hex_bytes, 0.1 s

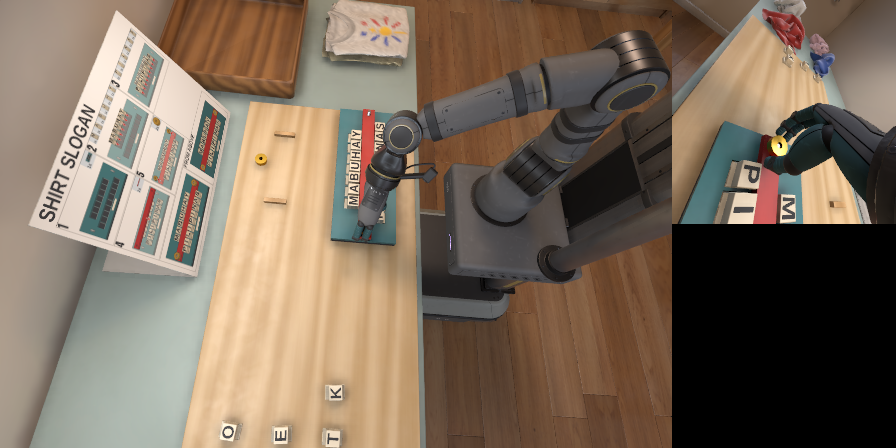R 109 677 269, 0 100 0, -47 1 -88, 32, tips 13 17 105, 20 62 105, 6 61 106. Base. Camera 739, 6 93 37, 100 -7 0

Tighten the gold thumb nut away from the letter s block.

8058057FE7F681556E9A3800800800800800800800800800800800800
